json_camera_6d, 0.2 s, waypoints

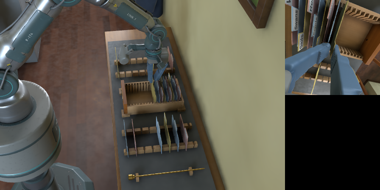R 41 -71 1358, -2 69 72, -99 8 -11, 8. Base. Camera 1041, 1 -69 -73
{"arm": {"position": [0.041, -0.071, 1.358], "rotation": [0.132, 0.719, -0.683, -0.991, 0.082, -0.106], "gripper": 0.008}, "base": [0.000, 0.000, 0.000]}

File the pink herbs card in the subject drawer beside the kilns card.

{"arm": {"position": [0.043, -0.102, 1.332], "rotation": [0.131, 0.720, -0.681, -0.991, 0.081, -0.105], "gripper": 0.009}, "base": [0.000, 0.000, 0.000]}
